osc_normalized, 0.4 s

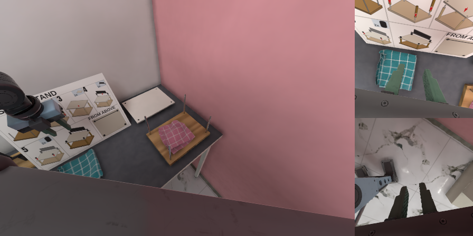R 64 -316 502, 0 -1 -100, -1 -100 1, 22. L 349 476 1003, 14 11 -98, 68 -73 1, 37. Base. Head 8 50. Camera 144 11 1389, 64 9 -77, 14 -99 0

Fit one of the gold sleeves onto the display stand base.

[0.000, 0.000, 0.000, 0.000, 0.000, 0.000, 0.60, -0.269, 0.621, 0.005, 0.046, -0.044, -0.022, 0.33, 0.000, 0.000, 0.000, 0.000, 0.000]
